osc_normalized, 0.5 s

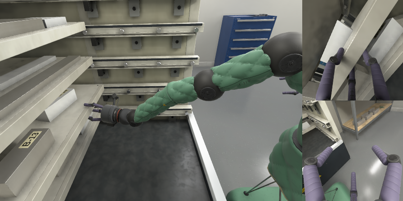R 461 -29 33, 60 69 -40, 80 -50 33, 102. L 310 973 -26, 26 96 0, 83 -23 -50, 52. Camera -311 658 402, 86 1 -52, 0 -100 -2

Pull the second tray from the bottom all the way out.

[-0.002, -0.006, 0.000, 0.000, 0.000, 0.000, -1.00, -0.008, -0.699, 0.004, 0.000, 0.000, 0.000, 0.17]
